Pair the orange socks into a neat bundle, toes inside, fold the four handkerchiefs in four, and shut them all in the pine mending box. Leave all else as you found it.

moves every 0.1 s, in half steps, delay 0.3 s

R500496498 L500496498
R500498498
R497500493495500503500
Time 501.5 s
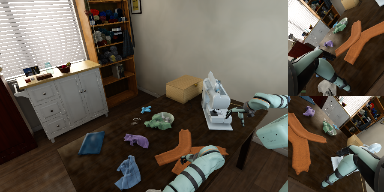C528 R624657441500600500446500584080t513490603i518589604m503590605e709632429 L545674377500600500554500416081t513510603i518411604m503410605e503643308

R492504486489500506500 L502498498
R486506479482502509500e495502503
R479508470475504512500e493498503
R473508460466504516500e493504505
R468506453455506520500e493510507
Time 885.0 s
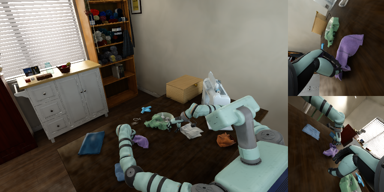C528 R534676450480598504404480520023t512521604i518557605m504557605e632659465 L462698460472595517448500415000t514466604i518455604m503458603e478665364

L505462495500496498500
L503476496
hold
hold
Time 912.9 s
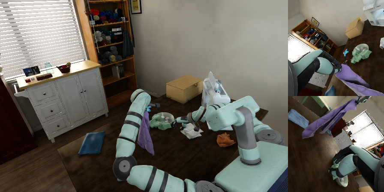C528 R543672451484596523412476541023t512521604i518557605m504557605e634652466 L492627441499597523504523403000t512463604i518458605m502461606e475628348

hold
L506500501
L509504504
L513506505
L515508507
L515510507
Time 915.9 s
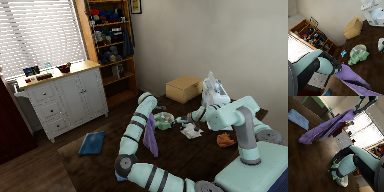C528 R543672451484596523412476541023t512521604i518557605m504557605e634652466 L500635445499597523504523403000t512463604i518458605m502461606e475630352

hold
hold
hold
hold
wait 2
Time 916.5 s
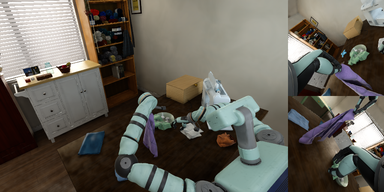C528 R543672451484596523412476541023t512521604i518557605m504557605e634652466 L500635445499597523504523403000t512463604i518458605m502461606e475630352

R497494504493502503500t500498500i500502500m500503500 L503496496500502500500
R490490508489504506500 L503494496500506502500
R488488512486506508500 L503494496498510502500
R486488511482506507500 L505494495498510502500
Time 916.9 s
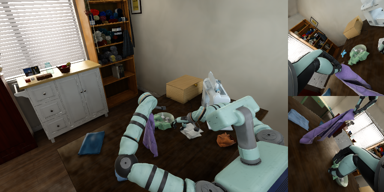C528 R543672451484596523412476541023t512521604i518557605m504557605e634652466 L500635445499597523504523403000t512463604i518458605m502461606e475630352

R483488513482504509500 L505492495500510502500e502496502
R483488513482504509500 L505492495497512504500
R481488513480506508500 L503492494497512504500
R479486512480508510500 L505492495498514502500
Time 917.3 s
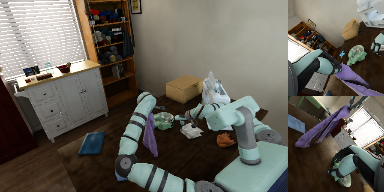C528 R539671453480597513415477548027t512520604i518559605m504559605e634653466 L500634445499598521498521402000t512463604i518458605m502461606e475630352

R479486512480508510500 L503492494498514502500
R478486510480506510500 L503492494499514504500
R478486510477506512500 L505492495499514504500
R478488510477508512500 L505492495498514502500
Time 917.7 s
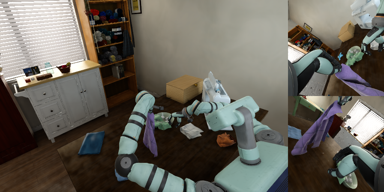C528 R535669456474597499419479555027t512519604i518559605m504559605e633654465 L501633444499598520488520403000t512463604i518458605m502461606e475630352

R476488510479510512500 L505492495497512504500
R474486507481510515500 L505494495499512504500
R476486506480510517500 L505492495500514502500
R475488503481510515500 L505492495500514502500
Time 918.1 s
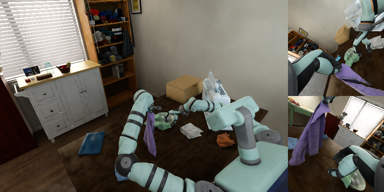C528 R529666458466593484424483562027t512519604i518559605m504559605e630657465 L501632443499598519477518404000t512463604i518458605m502461606e476630353

R475488503483510515500 L505492495499512504500
R473488501483508515500 L503494494499512504500
R474490499483508513500 L505494495500512502500
R476490499485508513500 L503494496500510502500
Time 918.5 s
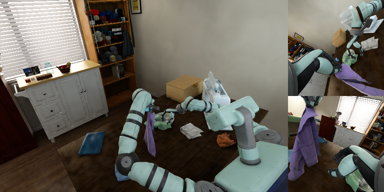C528 R523664460455585473431485570027t512519604i518559605m504559605e627659464 L502631442499598518467517407000t512463604i518458605m502461606e476630354

R478490498485508513500 L503494496500510502500
R478490498486508511500 L505492495500510502500
R480492498488506510500 L505494495500510502500
R482492497488506508500 L503494496499508504500
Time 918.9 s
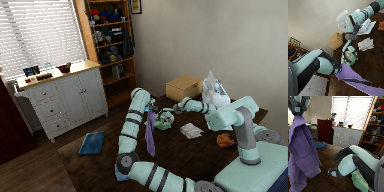C528 R516662460444576466437487576027t512519604i518559605m504559605e623662463 L502631442498598518459515410000t512464604i518458605m502461606e476630355

R491494496493504505500 L502496498500504502500
L502496498
hold
hold
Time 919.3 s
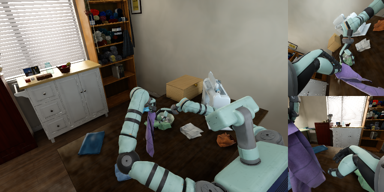C528 R511660460437568462441491581027t512519604i518559605m504559605e620664462 L502630441498598517452514413000t512464604i518458605m502461606e477630356

hold
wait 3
R497504493t501502500i500499500m500498500
R492514488500500502500i500501500m500499500
R489520484t501506500i500498500m500498500
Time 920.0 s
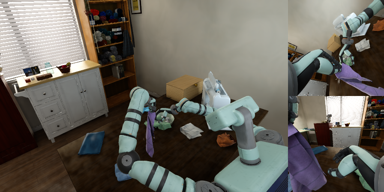C528 R510660460436567462442491581027t512519604i518559605m504559605e620665462 L502630441498598517452514414000t512464604i518458605m502461606e477630356

R487520483t500501500m500498500
R485520485t500502500i500499500m500499500
R483522484t500499500m500499500
R483522484t500501500
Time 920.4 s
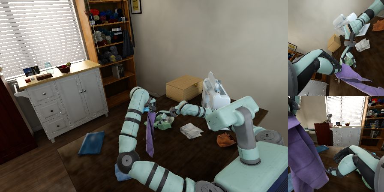C528 R508664458436566461442491581022t513523604i518558605m504558605e618667461 L502630441498598517452514414000t512464604i518458605m502461606e477630356

R482520486t500505499i500497500m500498500
R484516489t501509498i500495499m500497499
R488512488t500498500i500500501m500501500
R495506493t499495501i500501500m500501500
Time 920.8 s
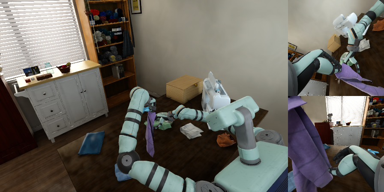C528 R504669454436566461442491581021t513523604i518558605m504557605e615670459 L502630441498598517452514414000t512464604i518458605m502461606e477630356

Ri500502501
R502496498
hold
hold
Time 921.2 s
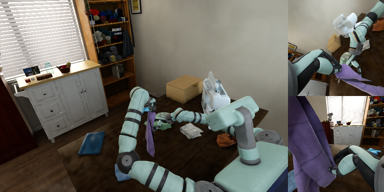C528 R501672453436566462442491581019t513524604i518556605m504556605e613672458 L502630441498598517452514414000t512464604i518458605m502461606e477630356

R499494504
R498492510
R498490512
R495492513
R491496513
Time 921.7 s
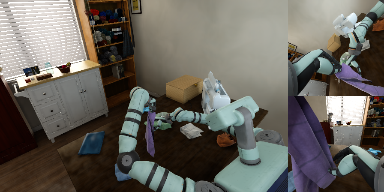C528 R501672454436566461442491581021t512522604i518557606m504556605e612672458 L502630441498598517452514414000t512464604i518458605m502461606e477630356

R488500512
R487502506
R488502500
R489504496
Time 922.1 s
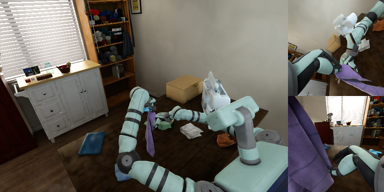C528 R499671457436566461442491581021t512522604i518557606m504556605e611671457 L502630441498598517452514414000t512464604i518458605m502461606e477630356

R491502494
R496500497
hold
hold
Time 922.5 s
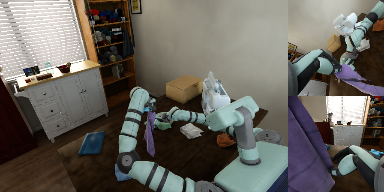C528 R495673457436566461442491581021t512522604i518557606m504556605e608671456 L502630441498598517452514414000t512464604i518458605m502461606e477630356

hold
hold
hold
hold
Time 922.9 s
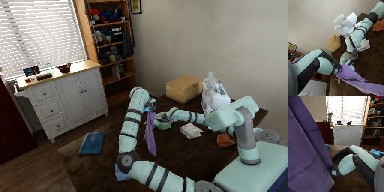C528 R495673457436566461442491581021t512522604i518557606m504556605e607671456 L502630441498598517452514414000t512464604i518458605m502461606e477630356

hold
hold
hold
hold
hold
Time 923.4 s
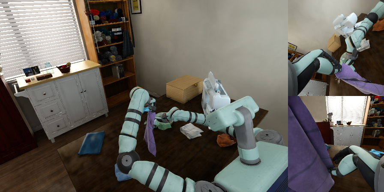C528 R495673457436566461442491581021t512522604i518557606m504556605e607671456 L502630441498598517452514414000t512464604i518458605m502461606e477630356

hold
hold
hold
hold
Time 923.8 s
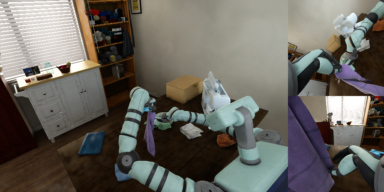C528 R495673457436566461442491581021t512522604i518557606m504556605e607671456 L502630441498598517452514414000t512464604i518458605m502461606e477630356

hold
R502498492t500502500i500497499m500499500
R500498488t500505500i500495499m500496500
R498498487i500495500
R500500490t500502500i500499500m500501500
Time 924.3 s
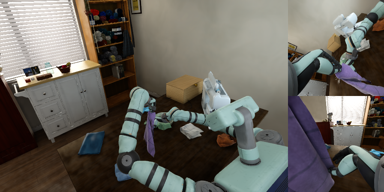C528 R495673457436566461442491581021t512522604i518557606m504556605e607671456 L502630441498598517452514414000t512464604i518458605m502461606e477630356

R503498493t501506499i500497500m500499500
R505498493t500501500i500499500m500500501
Rt500504499i500497499m500498500
Rt500498500i500501500
